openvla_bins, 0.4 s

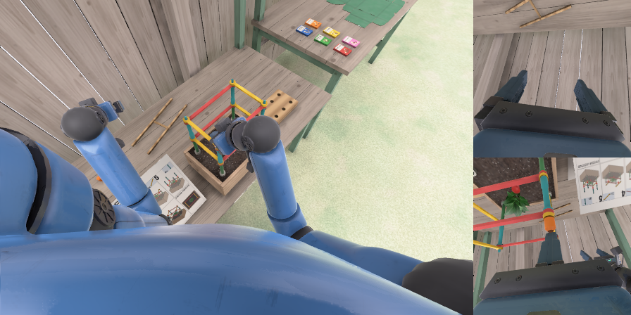R -61 -61 608, -49 -7 87, -67 66 -33, 0. L -417 -144 649, -37 -32 87, -88 43 -21, 94. Base. Camera 1603, 0 -44 -90

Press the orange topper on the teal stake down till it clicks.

127 132 139 128 128 128 0 128 128 128 128 128 128 255 128 128 128
